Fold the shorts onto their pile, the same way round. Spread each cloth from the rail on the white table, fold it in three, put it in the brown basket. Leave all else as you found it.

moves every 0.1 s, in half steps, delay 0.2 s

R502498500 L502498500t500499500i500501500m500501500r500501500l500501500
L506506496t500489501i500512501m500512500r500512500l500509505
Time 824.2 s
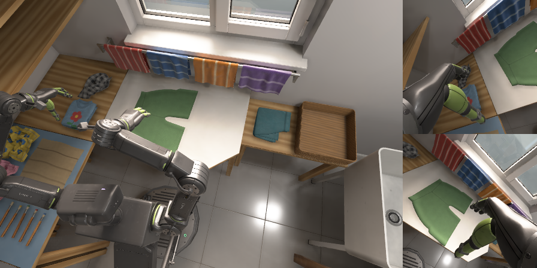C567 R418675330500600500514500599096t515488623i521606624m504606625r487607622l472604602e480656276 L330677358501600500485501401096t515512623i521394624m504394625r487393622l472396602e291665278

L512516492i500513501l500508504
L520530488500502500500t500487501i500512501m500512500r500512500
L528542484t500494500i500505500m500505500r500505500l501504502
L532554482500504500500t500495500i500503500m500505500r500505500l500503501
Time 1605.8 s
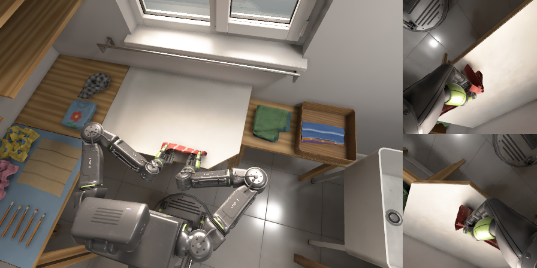C567 R477745323523524594495597477000t514537625i519550626m504551626r488547621l473549609e536704282 L432744335523524594506403523000t514462625i518447626m504448626r487453622l472451610e364689329

R504464520492502503500 L504466520492500503500
R506464520492500503500 L506466520492500503500
R506468520492500503500 L504468520492498501500
R506472518494500501500 L504470518494498501500
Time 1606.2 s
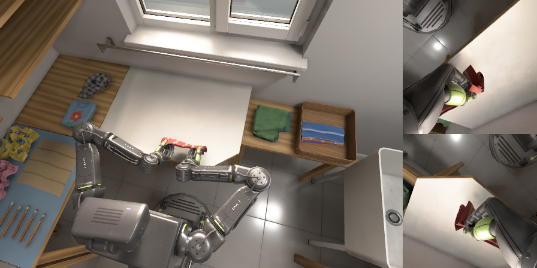C567 R478739327523529593493596471000t514537625i519550626m504551626r488547621l473549609e537699282 L432738339523529593507404528000t514461625i518447626m504448626r487453622l472451610e361685328

R503478512496500500500 L503478514496500502500
R501482508 L503484510
R500490504498500500500
L500496500
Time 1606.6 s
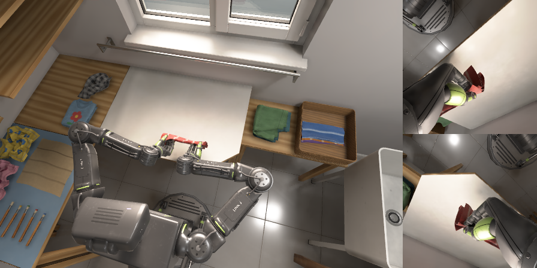C567 R479734331523534591492594467000t514537625i519550626m504551626r488547621l473549609e538694281 L433732343522534592508406533000t514461625i518447626m504448626r487453622l472451610e359682327

hold
hold
hold
L500498498498500500500
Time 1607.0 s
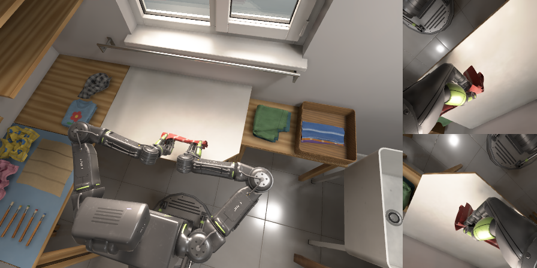C567 R479733331522534591492594466000t514537625i519550626m504551626r488547621l473549609e537694281 L433732343522534592508406533000t514461625i518447626m504448626r487453622l472451610e359682327

hold
B501498500
L498498498 B504493499
B507487498
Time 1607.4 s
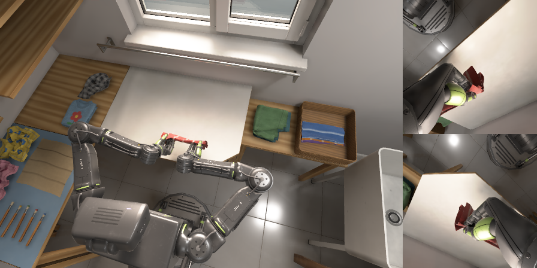C567 R479733331522534591492594466000t514537625i519550626m504551626r488547621l473549609e538694281 L434732343522535591508406534000t514461625i518447626m504448626r487453622l472451610e359682327

B510481497
B513476496
B516471495
B519466495
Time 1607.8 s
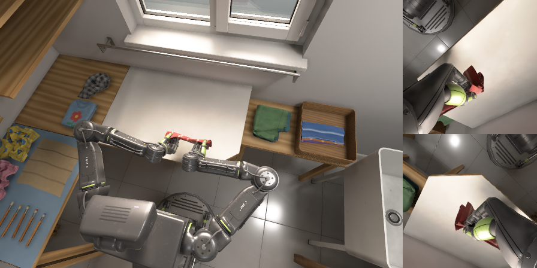C567 R488733333523534591492594466000t514537625i519550626m504551626r488547621l473549609e547694282 L443732345523535591508406533000t514461625i518447626m504448626r487453622l472451610e368682330

B521461494
B524456493
B526452493
B528449492
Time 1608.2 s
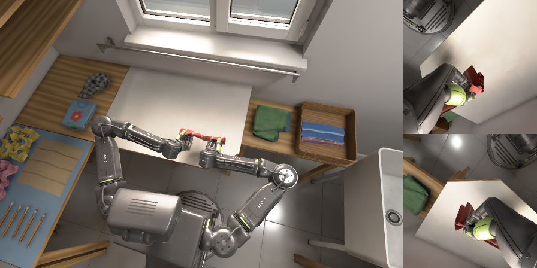C567 R509733337525534591492594467000t514537625i519550626m504551626r488547621l473549609e566694285 L463732350524534591509406533000t514461625i518447626m504448626r487453622l472451610e389682336

B529446491
B531443491
B532441491
B533440491
